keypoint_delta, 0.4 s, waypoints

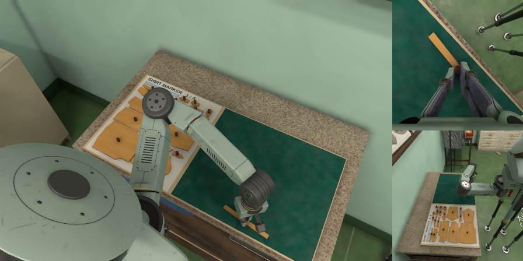R 143 1003 319, 0 100 0, -96 0 -27, 11. Base. Camera 1042, -1 84 55, 100 2 0

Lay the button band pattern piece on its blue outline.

R500493500489501497511501503 B500500500
